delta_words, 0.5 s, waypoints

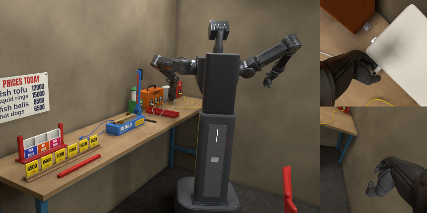R 834 417 2208, 0 100 0, -17 0 99, 17, tips 14 19 90, 14 60 91, 5 37 62, -8 34 55, -18 33 50. L 138 587 2509, 35 61 71, 44 -78 45, 21, tips 12 -23 105, 20 -56 105, 5 -56 105, -8 -34 55, -18 -33 50. Base. Camera 627, 1 26 97, 100 -4 0

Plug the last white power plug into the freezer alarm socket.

R open 1t500499500i501500500m500500500r500500500l500500499 L right 1 tipaway 0 close 11t500494500i500505500m500504500r500500500l500500500 B500500500
